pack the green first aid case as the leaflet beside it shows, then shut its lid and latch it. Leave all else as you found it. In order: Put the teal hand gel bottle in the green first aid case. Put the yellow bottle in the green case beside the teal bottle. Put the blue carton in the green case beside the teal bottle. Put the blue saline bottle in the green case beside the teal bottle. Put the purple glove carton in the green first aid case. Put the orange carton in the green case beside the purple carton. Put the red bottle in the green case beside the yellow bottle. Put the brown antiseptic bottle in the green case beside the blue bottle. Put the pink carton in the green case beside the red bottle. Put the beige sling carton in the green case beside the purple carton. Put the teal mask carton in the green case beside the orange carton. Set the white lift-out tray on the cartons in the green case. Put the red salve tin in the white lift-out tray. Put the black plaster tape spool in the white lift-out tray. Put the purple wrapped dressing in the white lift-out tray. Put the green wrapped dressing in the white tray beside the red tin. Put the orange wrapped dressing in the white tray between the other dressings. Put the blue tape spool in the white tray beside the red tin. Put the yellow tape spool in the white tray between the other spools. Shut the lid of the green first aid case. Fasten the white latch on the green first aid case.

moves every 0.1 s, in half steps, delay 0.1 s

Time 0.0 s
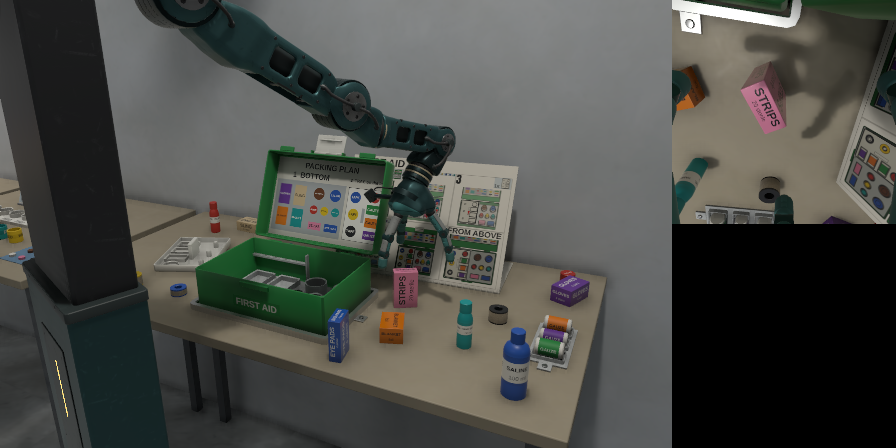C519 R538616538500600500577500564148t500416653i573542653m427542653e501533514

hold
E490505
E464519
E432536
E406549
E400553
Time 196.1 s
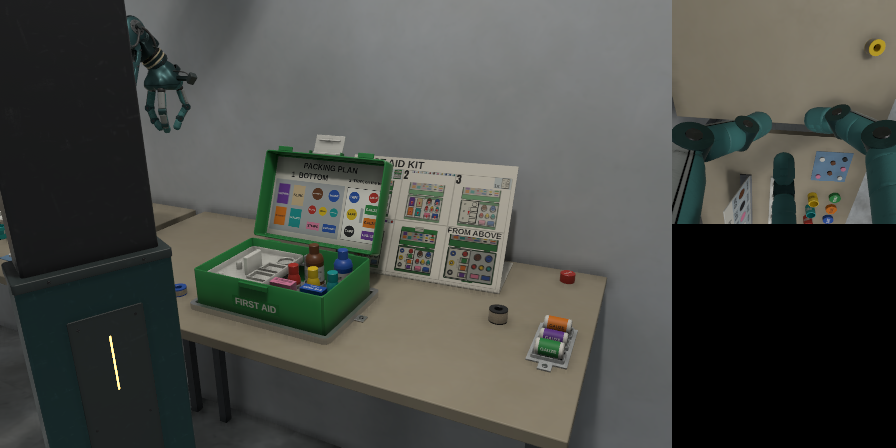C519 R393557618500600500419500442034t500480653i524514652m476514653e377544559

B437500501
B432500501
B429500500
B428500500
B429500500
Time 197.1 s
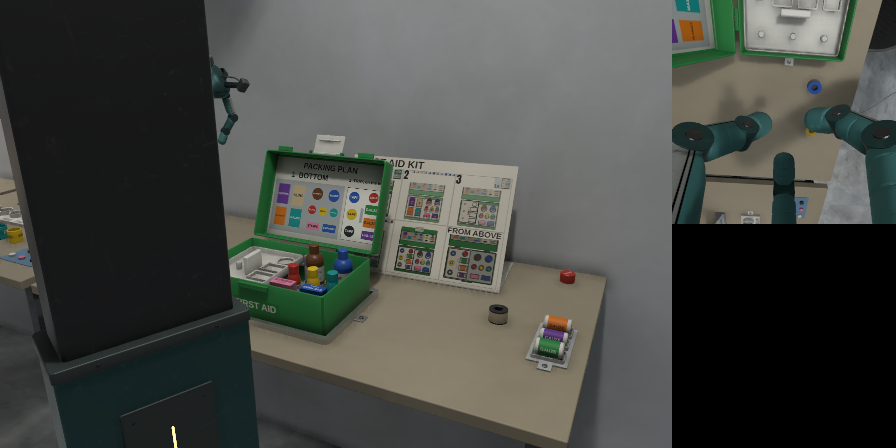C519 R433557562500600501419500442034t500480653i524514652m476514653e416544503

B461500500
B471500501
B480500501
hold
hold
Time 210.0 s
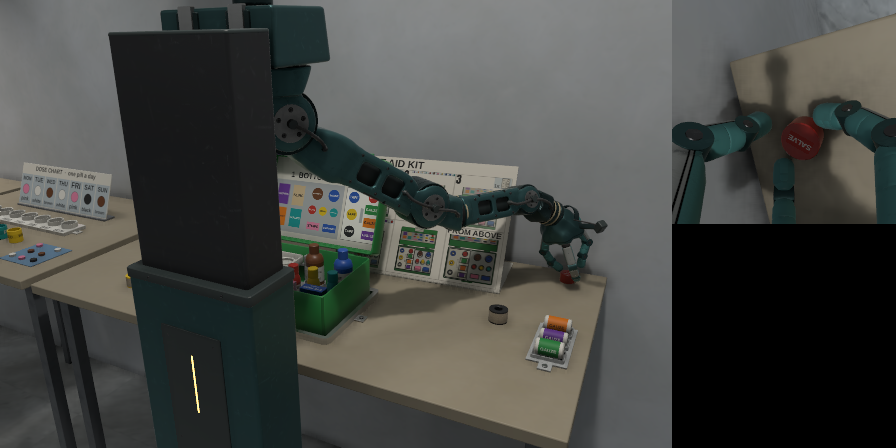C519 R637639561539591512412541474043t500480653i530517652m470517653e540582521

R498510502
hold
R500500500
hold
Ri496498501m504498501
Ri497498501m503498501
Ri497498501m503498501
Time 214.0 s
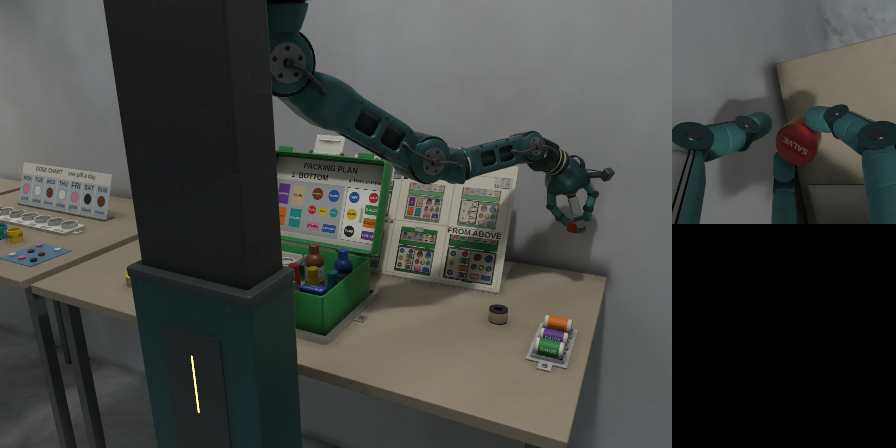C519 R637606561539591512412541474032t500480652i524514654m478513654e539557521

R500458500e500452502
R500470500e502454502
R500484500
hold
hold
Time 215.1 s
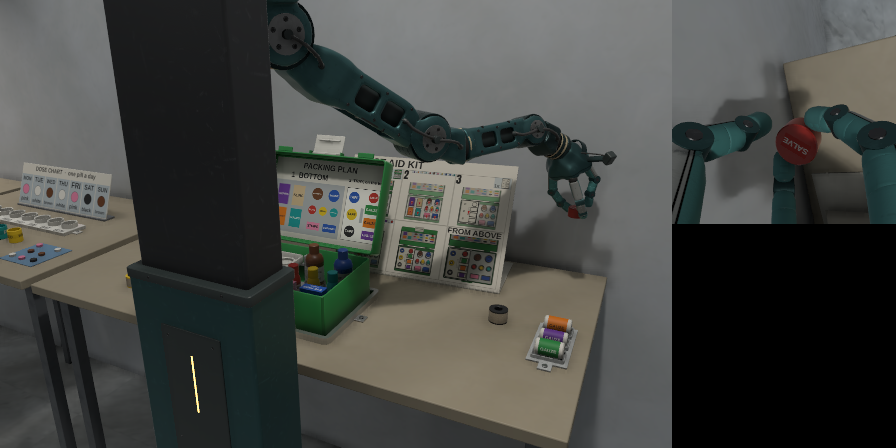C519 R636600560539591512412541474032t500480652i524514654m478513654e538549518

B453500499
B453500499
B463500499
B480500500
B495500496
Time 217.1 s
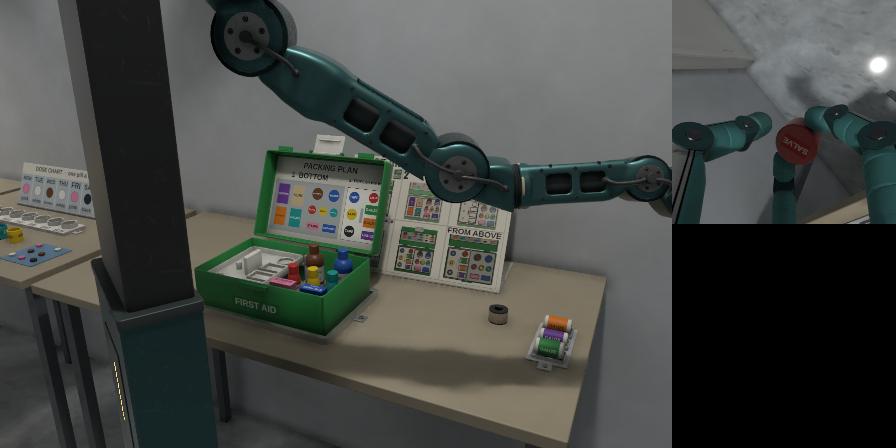C519 R647600437539591490412541524032t500480652i524514654m478513654e543549454

R498500504
hold
hold
hold
hold
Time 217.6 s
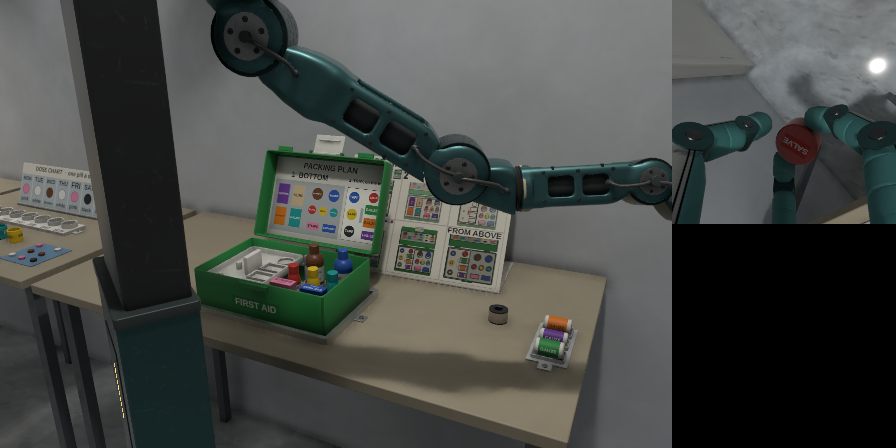C519 R646600436539591489412541525032t500480652i524514654m478513654e543549454

hold
R485500514501504501500
R468502530500510503500
R445504552500518503500
R423502567500524503500
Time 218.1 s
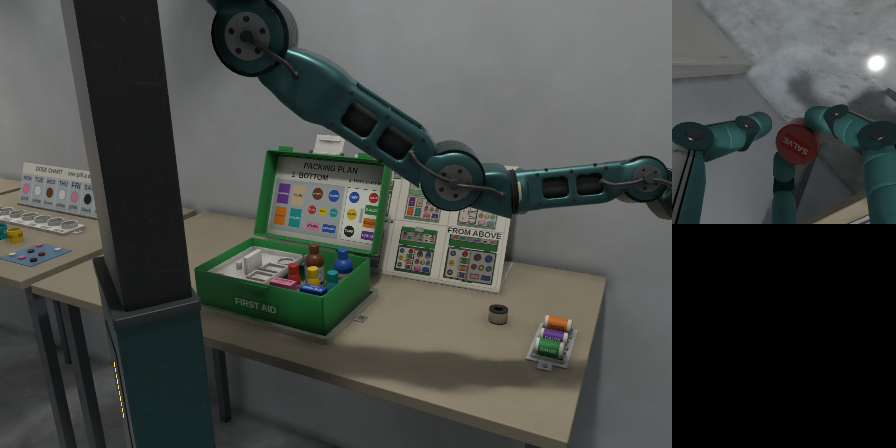C519 R642600439538592487413540529032t500480652i524514654m478513654e538557458

R406502578500526503500
R398502582500526503500
R394502583500524503500
R394502583500520503500
R394502583500516503500
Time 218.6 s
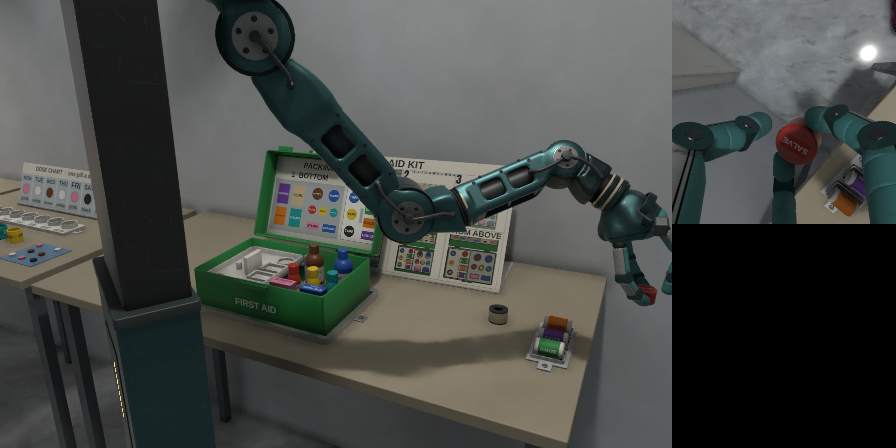C519 R617600460533592480421539547032t500480652i524514654m478513654e519573470

R394502583500514503500
R393502581500512503500
R393502581500510503500
R393502581
R393502581500502506500
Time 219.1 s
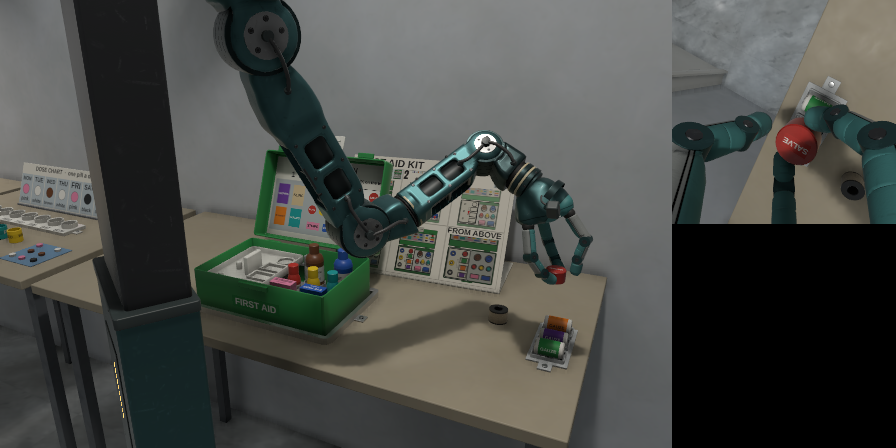C519 R590601480530592477426538555032t500480652i524514654m478513654e502580478

R391502580500498506500
R391502580500496503500
R391502580501492501500
R391502580501488501500
R390504579500484503500
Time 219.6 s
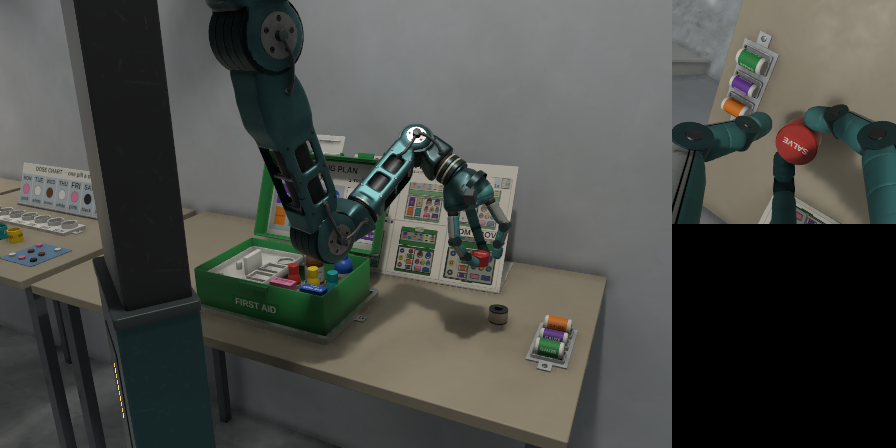C519 R562601501530593478424537553032t500480652i524514654m478513654e488584480

R390504579499480501500
R390502579500476500500
R389502577500474500500
R389502577501472501500
R389504577501468501500
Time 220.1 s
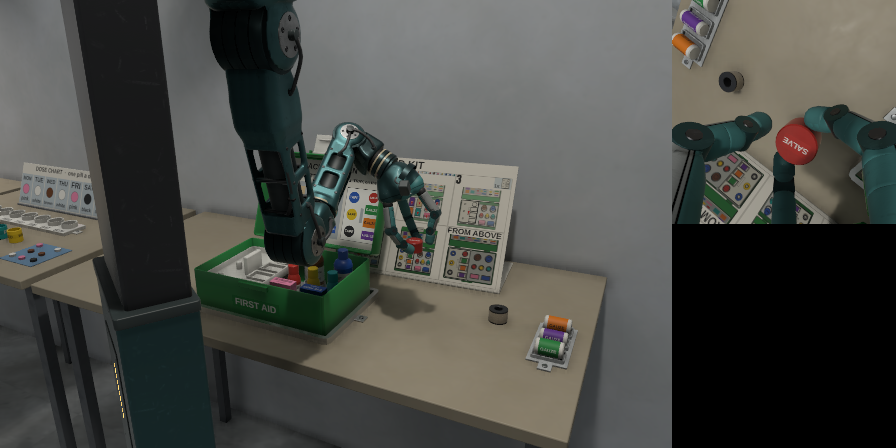C519 R533601521535592484415539537032t500480652i524514654m478513654e478585481

R389504577500466500500
R389504577500464500500
R386504577500464500500
R386504577500464500500
R386506574500462500500
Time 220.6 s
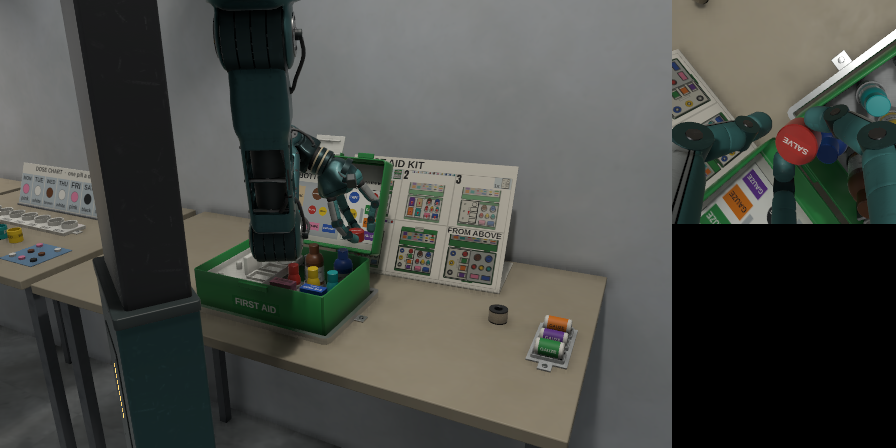C519 R505602540540592496409540511032t500480652i524514654m478513654e469584486

R386508574500462500500
R387514573500462500500
R390520570503464500500
R405530559503468500500
R428540546501476501500
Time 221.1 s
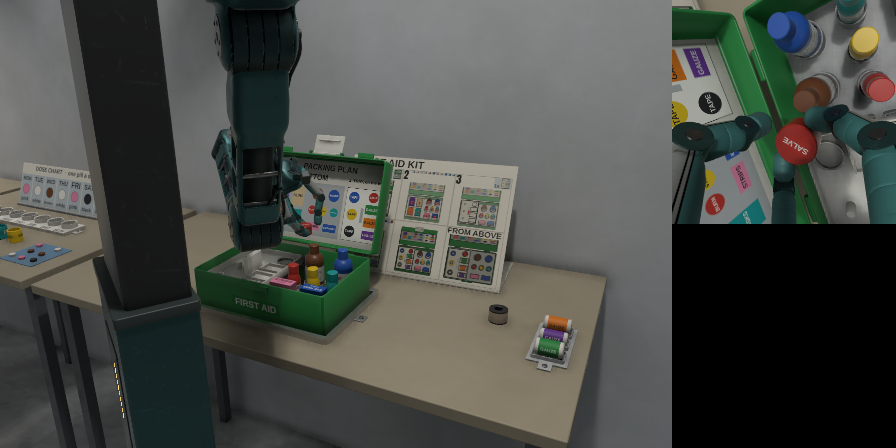C519 R474606560540591510411542480032t500480652i524514654m478513654e460581492

R458550528500486500500
R483554514
R494550503500498503500
R499540501500498503500
R500522500
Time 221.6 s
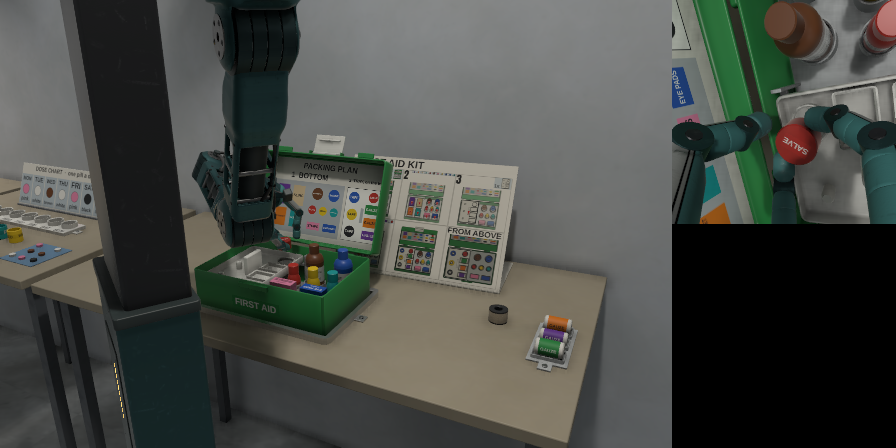C519 R469618564539591512413541474032t500480652i524514654m478513654e458580492

hold
hold
hold
R503510500
R504520502499500501500
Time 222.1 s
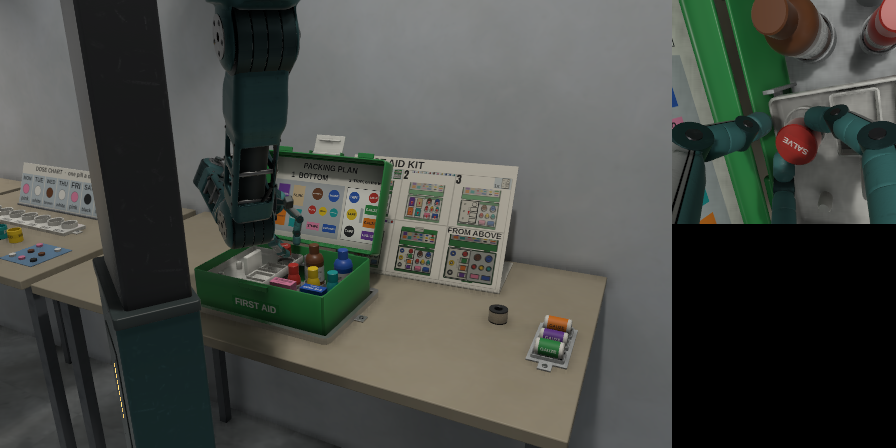C519 R469620564539591513413541474032t500480652i524514654m478513654e458580492

R503522500
R500516500
R499510501
hold
R500500500
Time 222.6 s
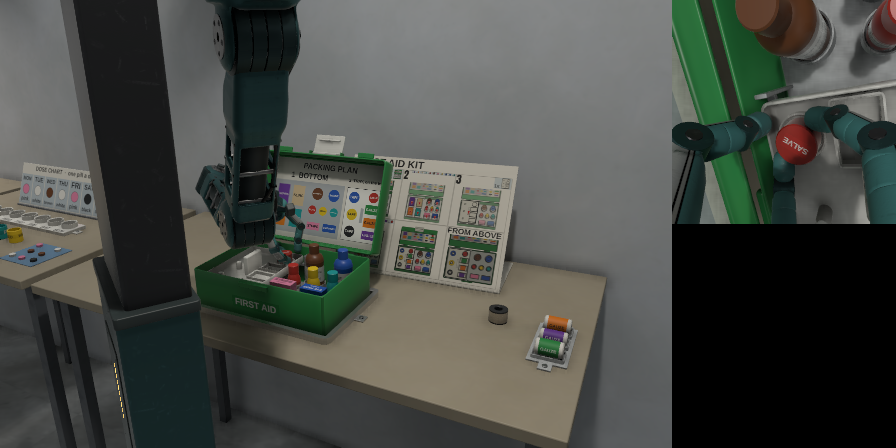C519 R469624564539591512412540474032t500480652i524514654m478513654e458580492

hold
Ri505503500m496503500
Ri504502500m496502499
hold
Ri503502500m496502500
Ri501501499m497502500
hold
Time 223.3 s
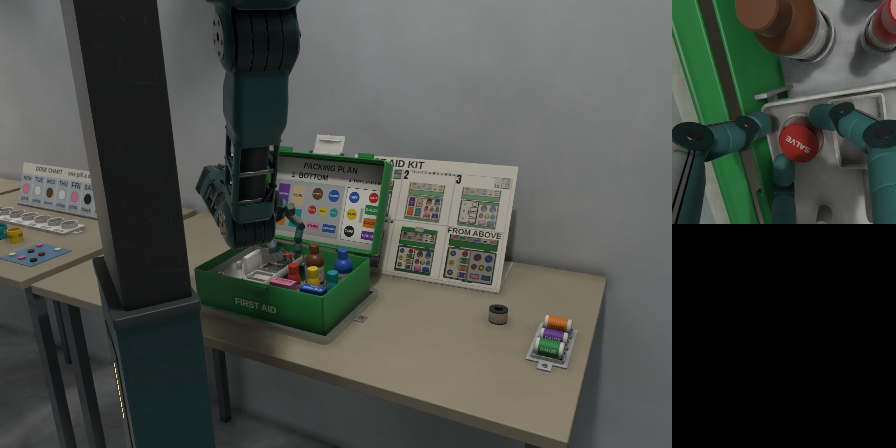C519 R469624564539591512412540474039t500480652i528516654m473515653e459580492

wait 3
Ri500500499
hold
Rm500500499
hold
R500496500t500491500i497498500m504498499
R500482500t500486500i501501500m499501500
R500464500t500486500
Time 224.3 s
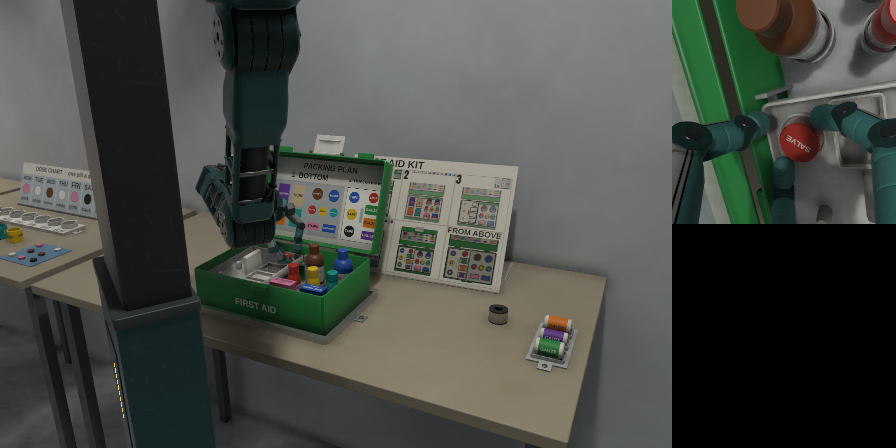C519 R469622564538592512412540474043t500473652i527516652m473516652e458581492

R504446502500500500500t500488500
R513438496497502503500t500495500
R533442483493508507500t500499500
R559452467490514512500t500502500
R586464452490522515500
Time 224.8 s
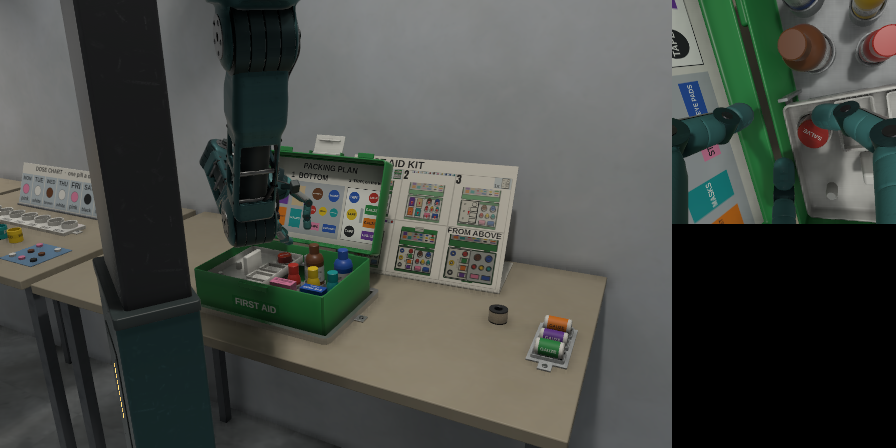C519 R475609560534594506409535477052t500465652i529517653m471517652e461581493

R604474444494528517500
R614484440501538513500
R615492439508546509500
R615500439510550505500
R612506441511550503500
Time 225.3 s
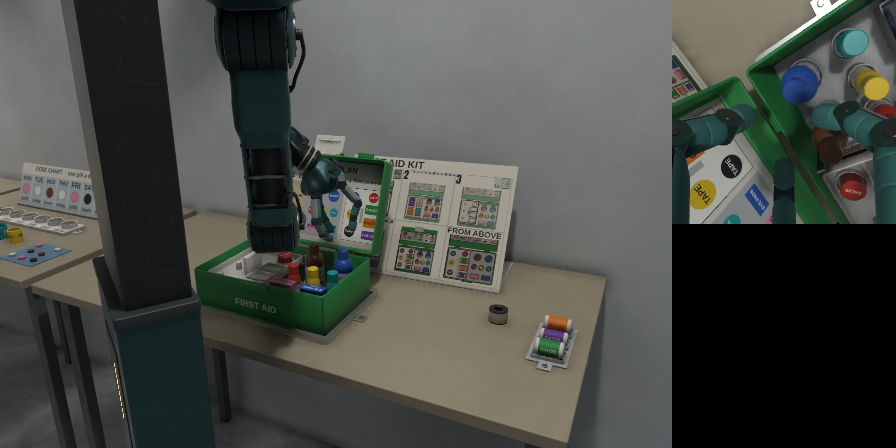C519 R503605545523597499403523510051t500466652i529517653m471517652e472583488

R615510444511552503500
R618512447511552503500
R620516450507548504500
R622520454504540507500
R623524461502528511500
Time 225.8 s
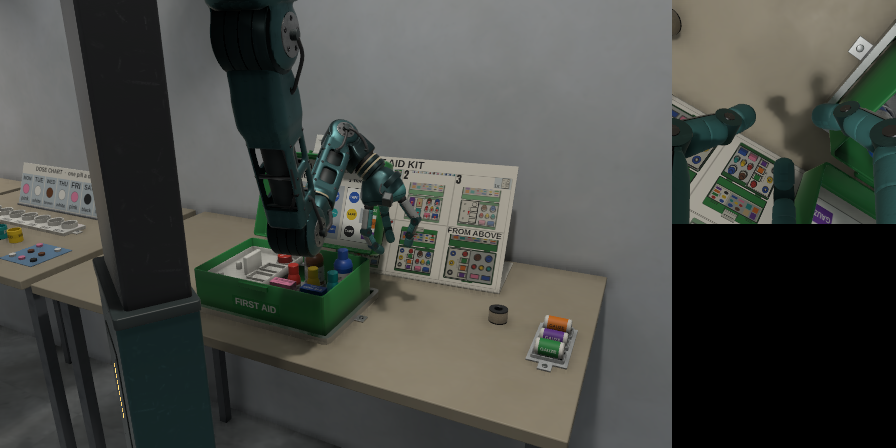C519 R534609531517599498415516551051t500466652i529517653m471517652e484583487

R621526463501516513500
R623528461500504514500
R621530463500496514500
R620534464501488513500
R614540467503484509500
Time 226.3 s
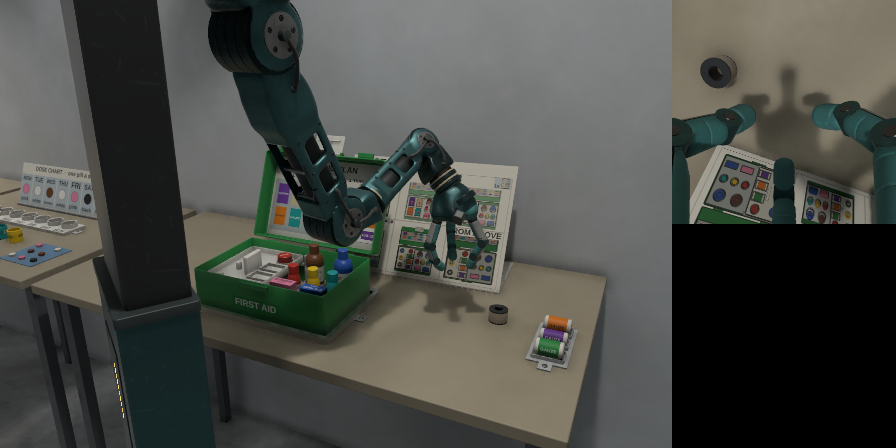C519 R565617521503600498416504554051t500466652i529517653m471517652e501577489

R596548471503486506500
R571552480503488503500
R540546490503492500500
R516538499
R501522501
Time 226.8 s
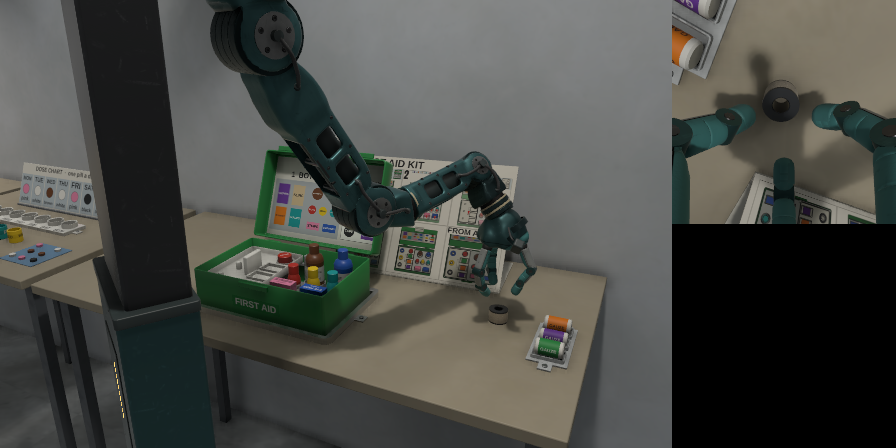C519 R580628516499600500412499547051t500466652i529517653m471517652e510574488

hold
hold
hold
R502518496
R505534490
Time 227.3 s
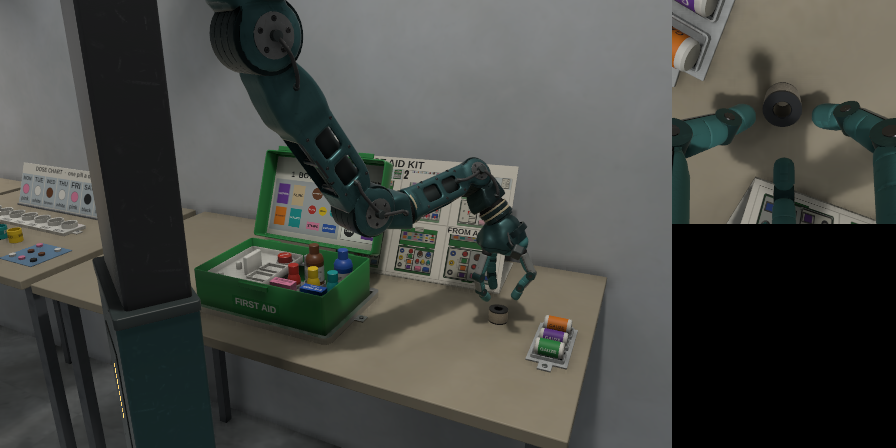C519 R580630516500600500412500547051t500466652i529517653m471517652e510574487

R503540492
R502536496
R500532500
R500524500
R501512501
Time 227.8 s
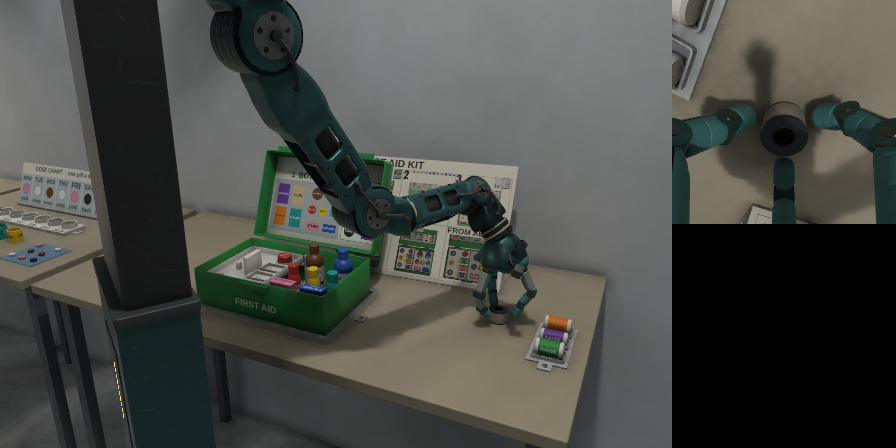C519 R581639515500600500412500547051t500466652i529517653m471517652e511574487

R500504500
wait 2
Rt500504500i496497500m504498500
hold
Rt500504500m504498500
Rt500504500i496497500m504498500
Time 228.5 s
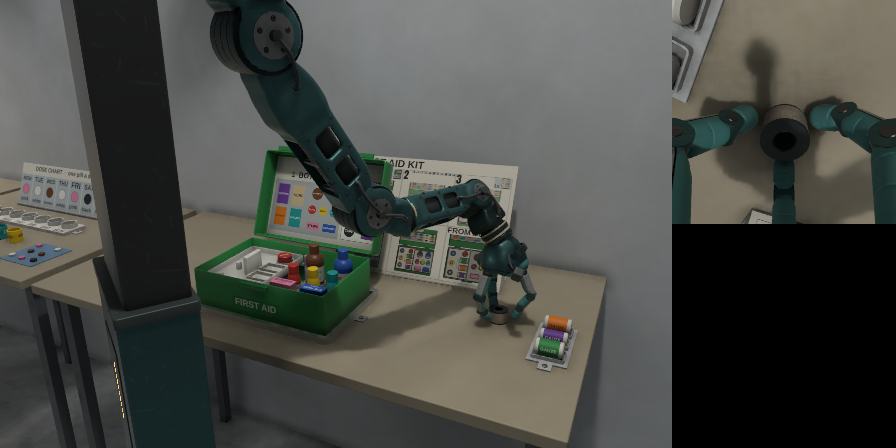C519 R581640515500600500412500547044t500470652i526515653m474515652e511574487

Rt500504500i496497500m504498500
Rt500504500i496497500m504498500
Rt500504500i495497500m504498500
Rt500504500i499500500m502499500
Rt500502499i496498498m504498498
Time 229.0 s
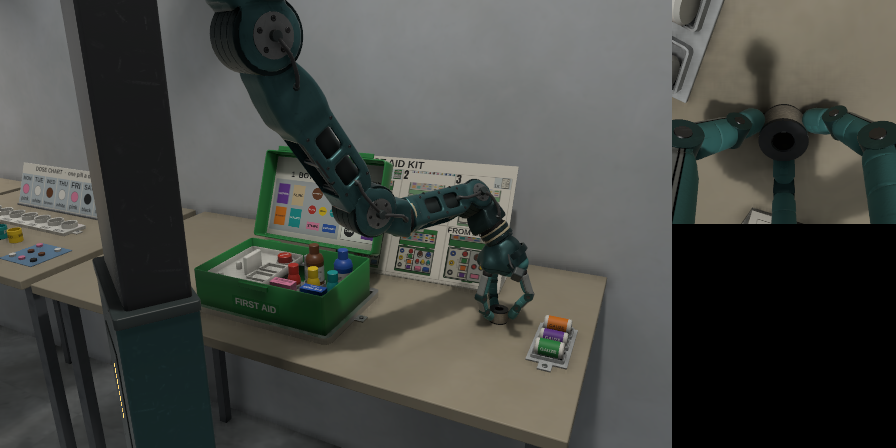C519 R581640515500600500412500547035t500474653i522513653m477513653e511574487

Rt500505498i492495496m508495496
Rt500507496i488493494m512493494
Rt500508497m511494495
Rm510494496
hold
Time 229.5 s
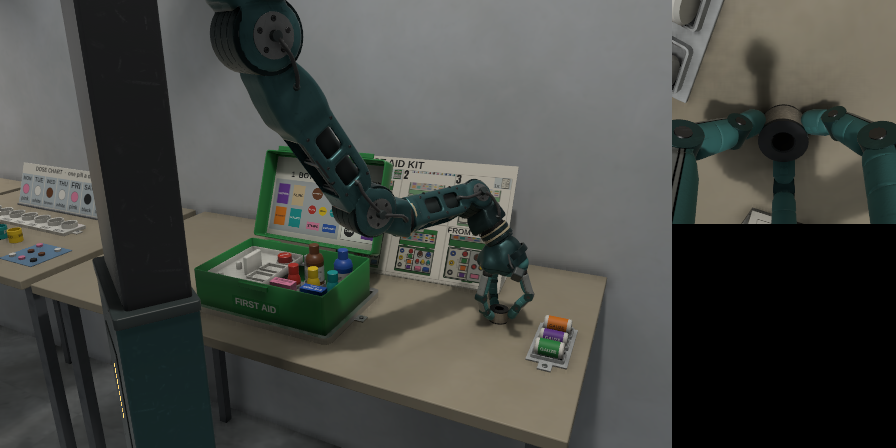C519 R581640515500600500412500547032t500475652i521512652m479512652e511574487

Ri490494496
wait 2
R500480500
R497460500
R487444504500496500500
R469440510500488500500
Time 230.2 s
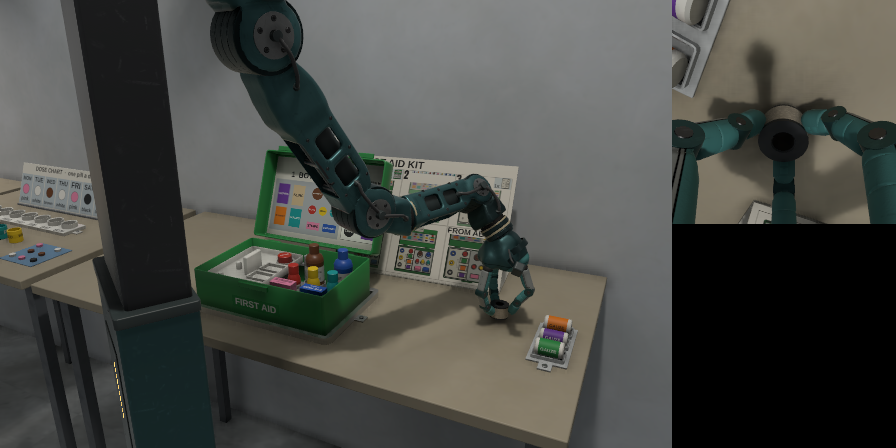C519 R580635515500600500412500547032t500475652i521512652m479512652e509575487

R439438519499476501500
R411440528499462501500
R391446533500450503500
R381452534501442501500
R376458534501436501500
